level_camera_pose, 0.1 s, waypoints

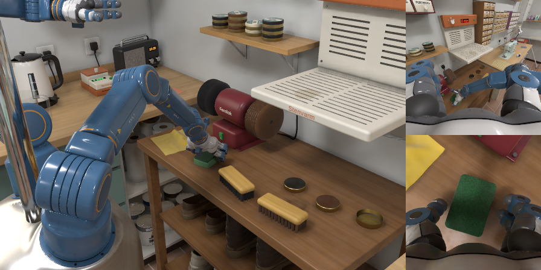R -9 718 1299, 22 80 55, 93 0 -37, 84, tips 0 -53 116, 15 55 116, -15 52 117. L -275 199 1174, 99 7 -15, -15 -3 -99, 115, tips 0 72 116, 15 -71 117, -15 -71 117. Camera 1581, -2 45 89, 100 4 0
R498680575522580555593500463084t500500500i500500500m500500500 L431550544599507485485497401115t500500500i500500500m500500500

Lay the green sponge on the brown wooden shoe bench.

R495663568522581555593500463082i500496501m499498501 L431550543
